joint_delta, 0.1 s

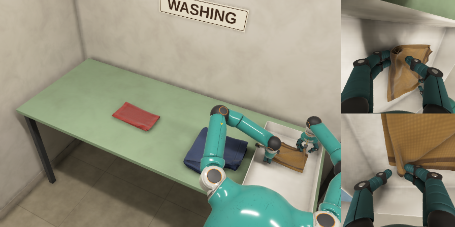R joints 122 40 -76 55 82 -90 -46, 703 -129 31, 17 -11 -98, 6 99 -11, 26, tips 0 -22 145, 12 21 146, -12 21 146. L joints 141 52 -102 115 -107 69 99, 554 47 34, 51 0 -86, 86 1 51, 31, tips 0 24 146, 12 -24 147, -12 -23 147. Torso joints 315. Base. Camera -712 51 1297, 68 33 -66, 47 -88 3

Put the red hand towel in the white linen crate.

R501495500492500501497501t500500500i500501500m500500500 L502501501503502502501499t500500500i500501500m500499499 B500500500
